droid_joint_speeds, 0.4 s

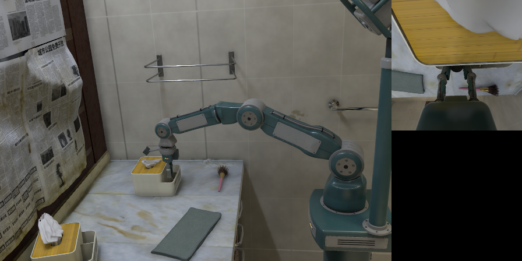R joints 10 59 49 0 72 -11, 695 -123 85, 0 0 -100, 1 -100 0, 23. Base. Camera 276 1415 873, 18 -92 -36, -98 -16 -7

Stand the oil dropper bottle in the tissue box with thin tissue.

[0.00, 0.01, 0.00, 0.00, -0.01, 0.00, 1.00, 0.000, 0.000, 0.000]
